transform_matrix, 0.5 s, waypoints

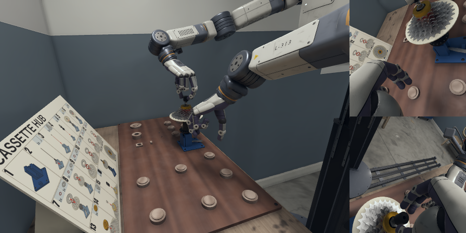R 539 15 1046, -2 2 -100, -85 52 2, 25, tips 15 27 125, 24 67 125, 6 67 125, -10 40 66, -22 39 59. L 462 178 963, 0 0 -100, -91 42 0, 61, tips 15 -8 124, 24 -85 125, 6 -85 125, -10 -40 66, -21 -39 60. Base. Camera 488 693 1210, 13 -93 -34, -99 -13 -5
right matrix: -0.523 -0.852 -0.017 0.539 -0.853 0.522 0.019 0.015 -0.007 0.025 -1.000 1.046; gripper: 0.025; thumb: 0.015 0.027 0.125; index: 0.024 0.067 0.125; middle: 0.006 0.067 0.125; ring: -0.010 0.040 0.066; little: -0.022 0.039 0.059
left matrix: -0.422 -0.907 -0.001 0.462 -0.907 0.422 0.003 0.178 -0.002 0.003 -1.000 0.963; gripper: 0.061; thumb: 0.015 -0.008 0.124; index: 0.024 -0.085 0.125; middle: 0.006 -0.085 0.125; ring: -0.010 -0.040 0.066; little: -0.021 -0.039 0.060
base: 0.000 0.000 0.000

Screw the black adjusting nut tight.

right matrix: -0.523 -0.852 -0.016 0.539 -0.852 0.523 0.011 0.015 -0.001 0.019 -1.000 1.046; gripper: 0.015; thumb: 0.015 0.033 0.125; index: 0.024 0.062 0.125; middle: 0.006 0.063 0.125; ring: -0.010 0.041 0.065; little: -0.021 0.039 0.059
left matrix: -0.422 -0.907 -0.002 0.462 -0.907 0.422 0.003 0.178 -0.002 0.003 -1.000 0.963; gripper: 0.062; index: 0.023 -0.085 0.125; middle: 0.006 -0.085 0.126; ring: -0.010 -0.041 0.065
